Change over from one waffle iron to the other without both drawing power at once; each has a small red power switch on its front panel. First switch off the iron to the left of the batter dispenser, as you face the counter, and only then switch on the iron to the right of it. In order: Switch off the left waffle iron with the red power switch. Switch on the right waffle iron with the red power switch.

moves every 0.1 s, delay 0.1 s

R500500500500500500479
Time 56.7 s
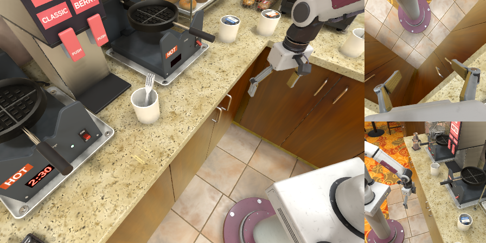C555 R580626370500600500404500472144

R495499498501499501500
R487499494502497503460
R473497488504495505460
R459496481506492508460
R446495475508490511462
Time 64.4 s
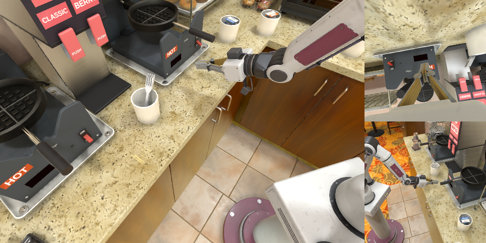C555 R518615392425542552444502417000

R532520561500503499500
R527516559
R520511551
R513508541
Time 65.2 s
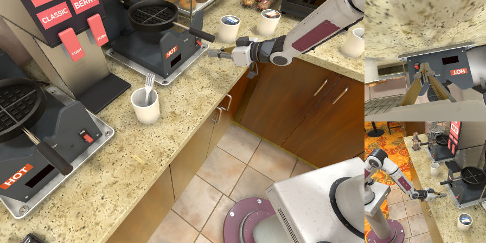C555 R531623419427542554442502419000

hold
hold
hold
R498503507499500500500
R495507515498499500500
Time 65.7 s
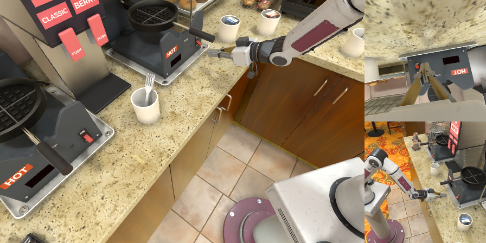C555 R531623420427542554441503419000

R491513528497498500500
R489518537497498499500
R488519541497497499500
R488518539
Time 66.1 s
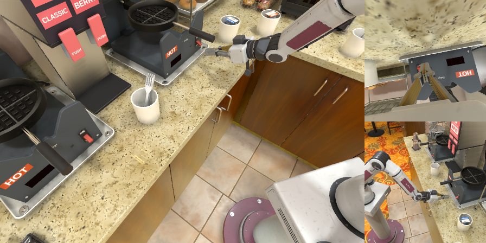C555 R529626426427544552442501418000

R487514531499498499500
R487509521
R489501512
R492494506
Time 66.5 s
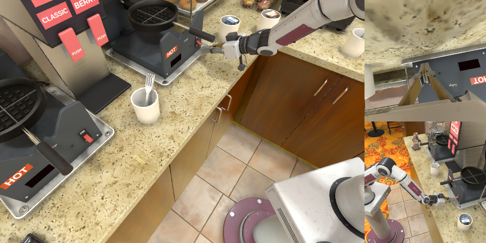C555 R525631437426545549444500417000

R497489502
R500487500
R501484500
R500482500
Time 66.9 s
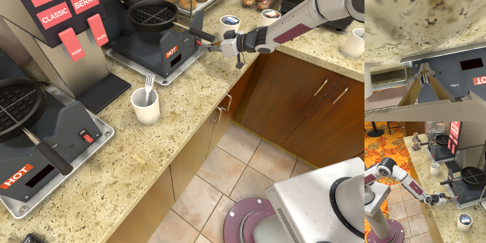C555 R523630438426546549444500417000

R499486501
R500494499
hold
hold
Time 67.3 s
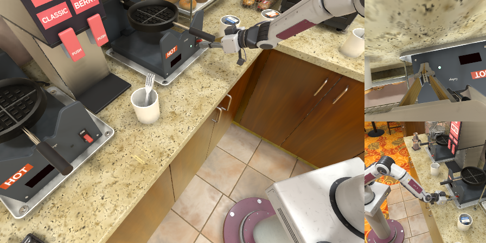C555 R523626438426546550444500417000

hold
R508498495500500500536
R517495488500500500540
R530489480499500499540
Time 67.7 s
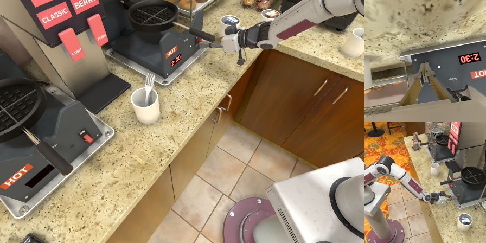C555 R524625438426545550444500417000

R540484473499500498540
R546479470498500498540
R547477469498500497540
R541479474498500497540
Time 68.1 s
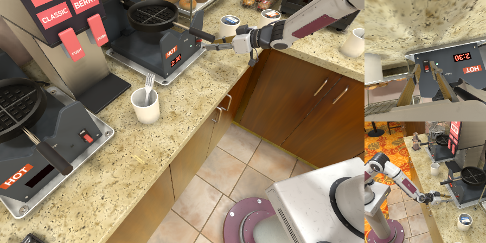C555 R534621431427547549444500417040

R532483480498500497540
R519490488498500498540
R510495494499500499540
R503498498499500500537
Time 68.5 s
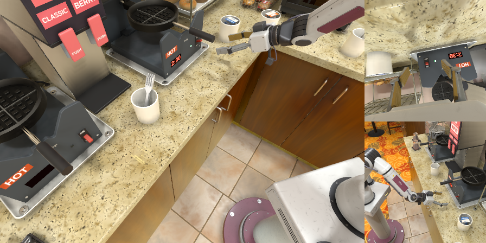C555 R546615424428549549444500417107

hold
hold
hold
hold
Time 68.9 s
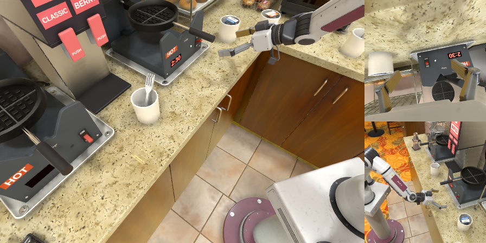C555 R546615423428550548444500417144

hold
hold
hold
hold
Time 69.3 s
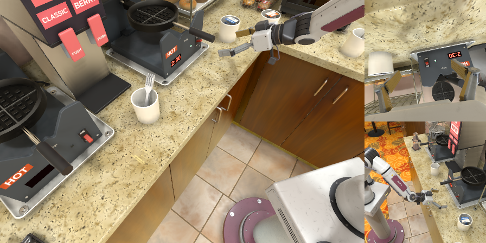C555 R546615423428550548444499417144

hold
hold
hold
hold
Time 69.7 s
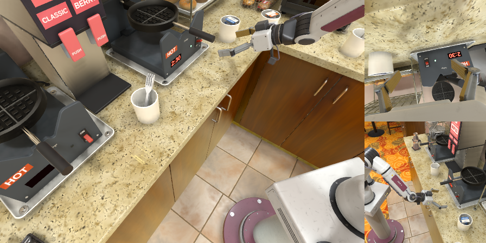C555 R546615423428550548444499417144

done
